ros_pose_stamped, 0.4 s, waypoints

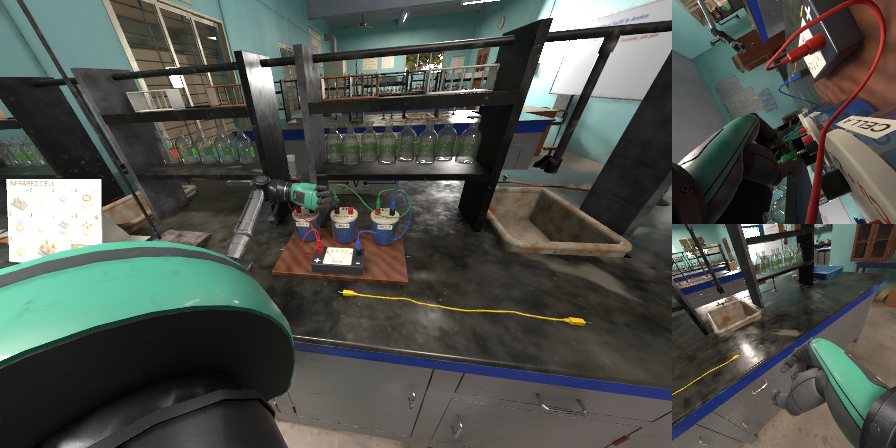R 429 -307 225, 20 68 -71, 96 -28 1, 16, tips 15 25 124, 15 69 126, 7 44 74, -10 40 66, -21 39 59. L 506 577 168, 97 -11 -24, 12 99 0, 2, tips 16 -33 124, 16 -56 126, 7 -45 63, -10 -43 56, -22 -41 51. Base. Head 49 29. Camera 96 68 485, 53 66 -53, 75 -66 -6
right_pose: {position: {x: 0.4292, y: -0.3066, z: 0.2253}, orientation: {x: -0.737, y: -0.557, z: -0.309, w: 0.227}}
right_gripper: {position: 0.0165}
right_thumb: {thumb_x: 0.0152, thumb_y: 0.0248, thumb_z: 0.1241}
right_index: {index_x: 0.0150, index_y: 0.0687, index_z: 0.1255}
right_middle: {middle_x: 0.0066, middle_y: 0.0437, middle_z: 0.0739}
right_ring: {ring_x: -0.0102, ring_y: 0.0404, ring_z: 0.0659}
right_little: {little_x: -0.0215, little_y: 0.0392, little_z: 0.0594}
left_pose: {position: {x: 0.5064, y: 0.5766, z: 0.1681}, orientation: {x: 0.044, y: 0.785, z: -0.037, w: 0.617}}
left_gripper: {position: 0.0019}
left_thumb: {thumb_x: 0.0156, thumb_y: -0.0334, thumb_z: 0.1240}
left_index: {index_x: 0.0164, index_y: -0.0555, index_z: 0.1256}
left_middle: {middle_x: 0.0067, middle_y: -0.0451, middle_z: 0.0632}
left_ring: {ring_x: -0.0101, ring_y: -0.0431, ring_z: 0.0563}
left_little: {little_x: -0.0220, little_y: -0.0415, little_z: 0.0509}
base: {forward: 0.0000, left: 0.0000, turn_left: 0.000}
head: {pan: 0.853, tilt: 0.507}

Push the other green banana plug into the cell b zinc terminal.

right_pose: {position: {x: 0.4295, y: -0.3064, z: 0.2253}, orientation: {x: -0.737, y: -0.557, z: -0.309, w: 0.227}}
right_gripper: {position: 0.0163}
right_thumb: {thumb_x: 0.0151, thumb_y: 0.0248, thumb_z: 0.1242}
right_index: {index_x: 0.0147, index_y: 0.0685, index_z: 0.1255}
right_middle: {middle_x: 0.0065, middle_y: 0.0438, middle_z: 0.0741}
right_ring: {ring_x: -0.0102, ring_y: 0.0404, ring_z: 0.0665}
right_little: {little_x: -0.0208, little_y: 0.0395, little_z: 0.0586}
left_pose: {position: {x: 0.5072, y: 0.5774, z: 0.1707}, orientation: {x: 0.044, y: 0.785, z: -0.038, w: 0.616}}
left_gripper: {position: 0.0000}
left_thumb: {thumb_x: 0.0176, thumb_y: -0.0404, thumb_z: 0.1220}
left_index: {index_x: 0.0172, index_y: -0.0476, index_z: 0.1227}
left_middle: {middle_x: 0.0065, middle_y: -0.0451, middle_z: 0.0635}
left_ring: {ring_x: -0.0102, ring_y: -0.0433, ring_z: 0.0561}
left_little: {little_x: -0.0219, little_y: -0.0415, little_z: 0.0514}
base: {forward: 0.0000, left: 0.0000, turn_left: -0.001}
